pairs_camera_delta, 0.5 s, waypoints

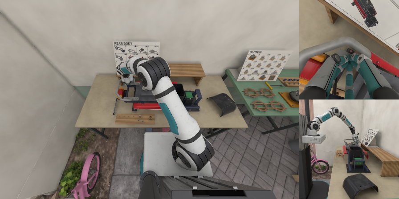R -191 -168 949, 0 19 98, 92 38 -7, 5, tips 0 -10 146, 10 -3 148, 8 9 147, -5 8 145, -9 -2 146. Base. Head 0 57. Camera 906, 0 -54 -84

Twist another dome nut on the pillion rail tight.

position x=+0 y=-2 z=+2 rotation rx=+0.2 ry=-0.8 rz=-3.8 grip=+7 thumb thumb_x=+0 thumb_y=-4 thumb_z=+0 index index_x=+4 index_y=-1 index_z=+0 middle middle_x=+2 middle_y=+4 middle_z=+0 ring ring_x=-3 ring_y=+4 ring_z=+0 little little_x=-5 little_y=-2 little_z=+0 | base forward=+0 left=+0 turn_left=+0.0
